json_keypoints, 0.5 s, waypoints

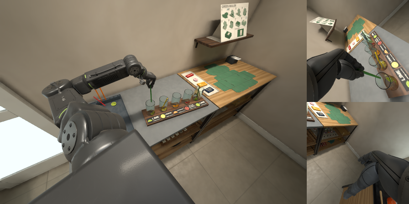R 388 -390 1310, 0 0 -100, 100 0 0, 81, tips 13 -10 103, 18 89 104, 3 90 105, -11 90 102, -24 88 86. L 407 450 1179, 3 12 -99, -100 10 -2, 0, tips 12 -32 105, 20 -43 106, 5 -41 106, -8 -35 51, -18 -34 46. Base. Head 50 48. Camera 103 61 1585, 43 51 -74, 76 -64 0
{"right": {"points": [387.9, -389.9, 1430.1, 337.3, -389.7, 1310.2, 437.9, -389.7, 1310.0], "thumb": [12.5, -10.4, 103.3], "index": [17.7, 89.0, 104.3], "middle": [3.3, 89.6, 105.3], "ring": [-10.5, 89.9, 102.2], "little": [-23.7, 87.8, 85.8]}, "left": {"points": [403.5, 436.4, 1298.1, 397.5, 451.3, 1178.7, 417.4, 449.4, 1179.2], "thumb": [12.1, -31.7, 105.4], "index": [20.4, -43.4, 105.9], "middle": [5.4, -41.1, 105.6], "ring": [-8.1, -34.6, 51.4], "little": [-17.8, -33.6, 46.1]}, "base": [0.0, 0.0, 0.000], "head": [0.870, 0.839]}

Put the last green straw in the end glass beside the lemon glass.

{"right": {"points": [387.3, -389.8, 1430.1, 336.9, -389.7, 1310.2, 437.5, -389.7, 1310.1]}, "left": {"points": [396.7, 392.6, 1192.5, 392.8, 430.2, 1078.2, 412.8, 428.3, 1078.6], "thumb": [13.3, -39.8, 103.1], "index": [19.4, -42.0, 104.4], "middle": [4.9, -39.0, 104.3], "ring": [-8.1, -34.7, 51.3], "little": [-17.2, -33.8, 46.6]}, "base": [0.1, 0.0, 0.000]}
